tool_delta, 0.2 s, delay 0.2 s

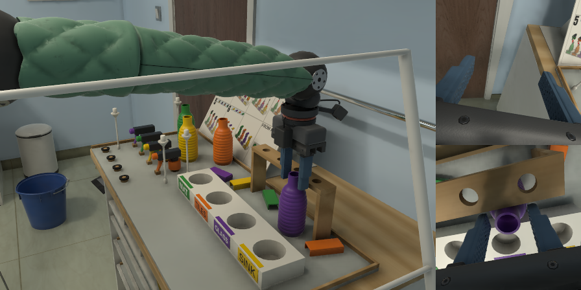R 154 363 710, 0 100 0, 46 -1 -89, 46. L -280 347 1449, 89 40 22, 24 0 -97, 78. Base. Camera 498, 0 38 93, 100 0 0

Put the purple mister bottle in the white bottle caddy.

R500500500501500500454 L500500500 B500500500
